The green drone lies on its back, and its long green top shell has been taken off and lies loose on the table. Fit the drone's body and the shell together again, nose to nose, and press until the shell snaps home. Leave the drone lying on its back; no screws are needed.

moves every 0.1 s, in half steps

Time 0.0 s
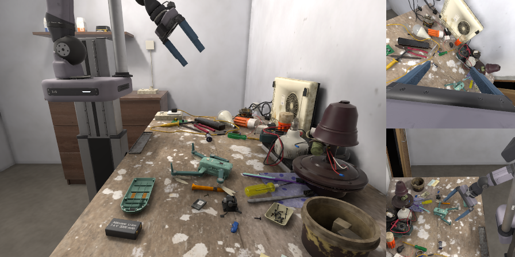C518 R501498460564577503548463420128e385415456

hold
R503512489501504501500
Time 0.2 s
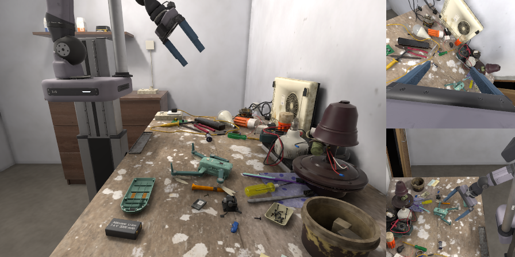C518 R501498460564577502548463420128e385415456

R508530473504510501493
R514550454507518504500
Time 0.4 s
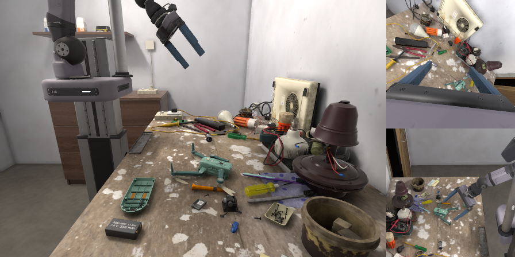C518 R502502457563578501544465417121e387415456

R518566438510524507496
R521576430513528507500
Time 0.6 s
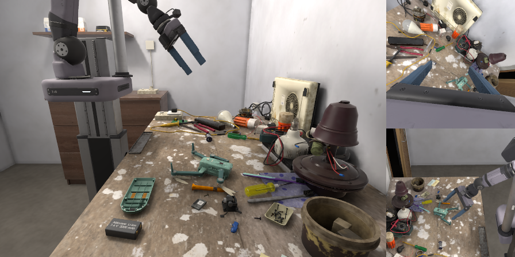C518 R504510449560580498537470412117e393416455

R521580427511530506495
R521582427511530506500
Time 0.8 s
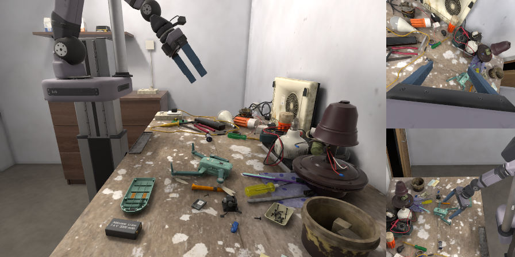C518 R506519442558581495527475407112e401417454

R520582425511530506496
R521582424511530506500
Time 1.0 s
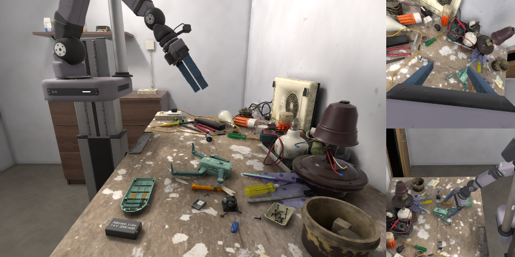C518 R508528434555583493517480403108e409420451

R520582425511528506495
R520582425513528507500
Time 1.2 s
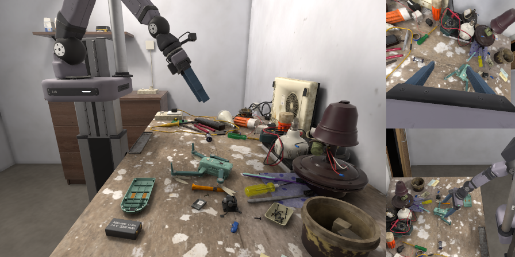C518 R511536426552585491507485401103e417424448

R520580425513530507495
R518582427510530507500
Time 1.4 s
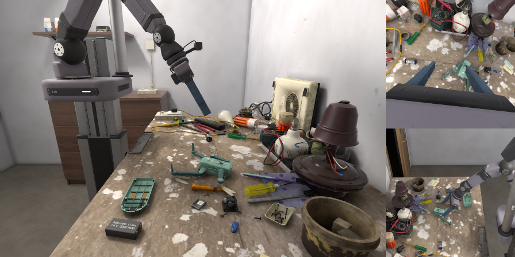C518 R513545417549587490496490401098e425429443

R518582427510530507496
R518580430511530506500
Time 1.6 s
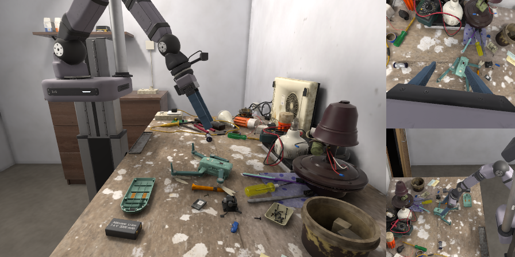C518 R515554410545589488485494401094e431435439

R518576432511528506500
R515564441508524506500
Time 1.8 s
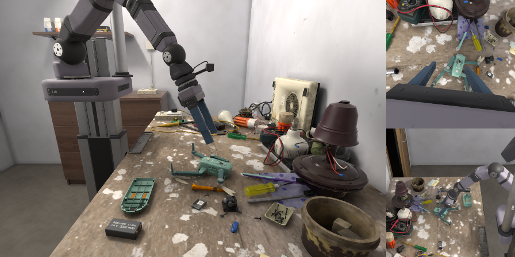C518 R517562402541590488475498403094e437443434

R511548456506518503500
R506528475504510501500
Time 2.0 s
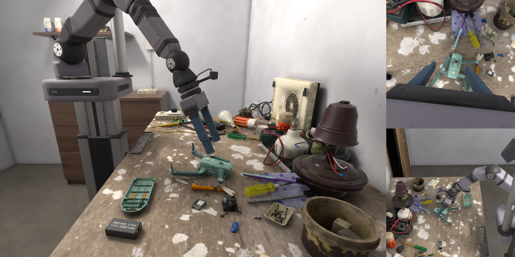C518 R518567398540591488470500405094e440448431

R503510489500504500497
R501500496499502499497
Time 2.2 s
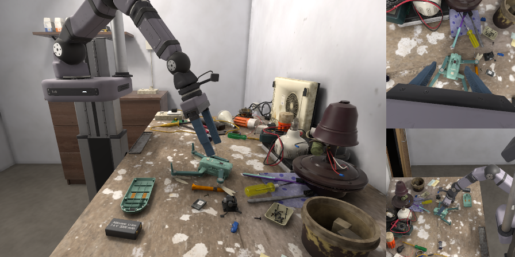C518 R518568397539591487469500405091e441450430

R499500501500500500500
hold
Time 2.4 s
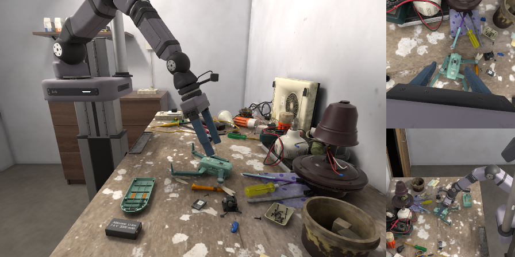C518 R518568398539591487469500405091e441449430

R500500500
hold
hold
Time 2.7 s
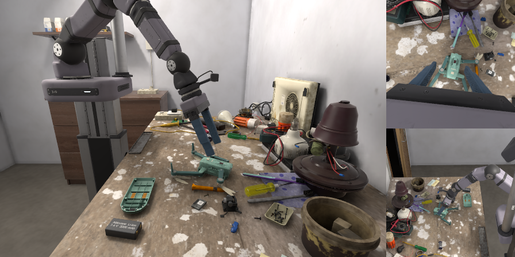C518 R518568398539591487469500405091e441449430

R506516497499500499500
R510534496497500497497
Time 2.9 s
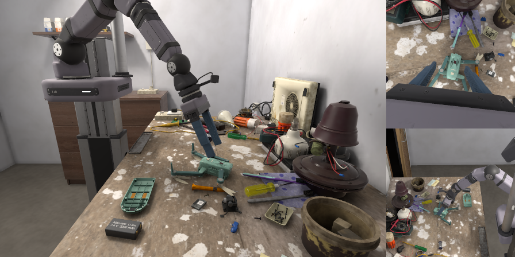C518 R518570397540591487469500405091e441450430

R513548496
R514550495499500496500
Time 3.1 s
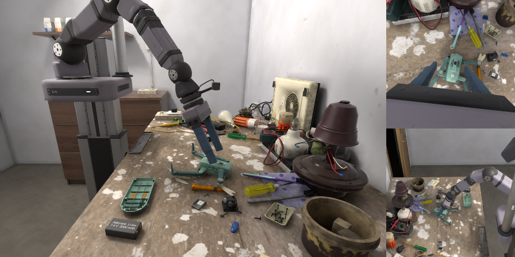C518 R520575397540590486469500405088e443454429

R510544496
R507532496
